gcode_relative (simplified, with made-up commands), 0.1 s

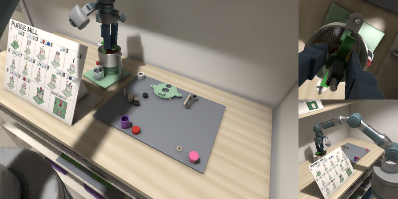R 668 239 164, -7 -1 -100, -99 -11 8, 33. Base. Camera 113 -322 546, 64 36 -68, 54 -84 6

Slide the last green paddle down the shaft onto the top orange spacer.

G91 G1 X0.1 Y0.0 Z-6.6 A0.0 B-0.1 C0.3 S29.1
